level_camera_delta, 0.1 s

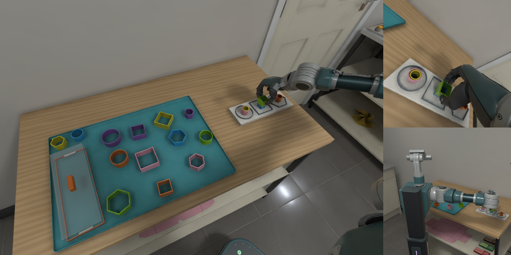R 333 610 615, 0 100 0, -41 0 91, 31, tips 14 23 124, 23 69 125, 6 69 126, -11 43 56, -22 41 51. Base. Camera 1493, 2 80 60, 100 -3 0

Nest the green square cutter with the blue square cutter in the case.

R500506499500500500485t501511498i499494498m500494498r500500500l501500500 B500500500
